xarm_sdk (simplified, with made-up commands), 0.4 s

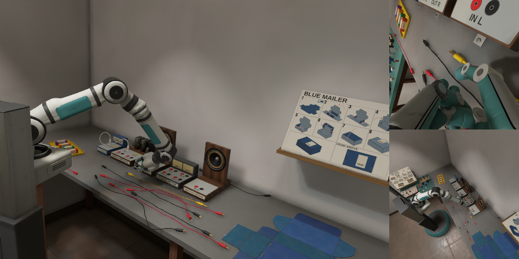R 539 -232 82, 28 75 -60, -62 -34 -71, 26, tips 0 23 111, 16 -5 147, -16 -18 83, -10 13 147, -16 -5 147. Base. Camera -771 -934 787, 91 29 -30, 33 -94 9
arm.set_servo_cartesian([539.1, -232.3, 82.1, -130.2, 21.8, -37.6])
arm.set_gripper_position(139)
arm.move_thumb(0.0, 22.9, 110.8)
arm.move_index(15.8, -5.3, 146.7)
arm.move_middle(-16.0, -17.7, 82.7)
arm.move_ring(-9.7, 12.9, 146.6)
arm.move_little(-15.7, -5.2, 146.8)
base.move(0.0, 0.0, 0.0)

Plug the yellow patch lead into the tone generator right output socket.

arm.set_servo_cartesian([536.6, -243.5, 57.5, -130.3, 28.8, -43.3])
arm.set_gripper_position(147)
arm.move_thumb(0.0, 28.3, 99.9)
arm.move_index(15.8, -5.6, 146.4)
arm.move_middle(-12.2, -16.5, 92.8)
arm.move_ring(-10.2, 12.6, 146.8)
arm.move_little(-15.4, -5.0, 146.6)
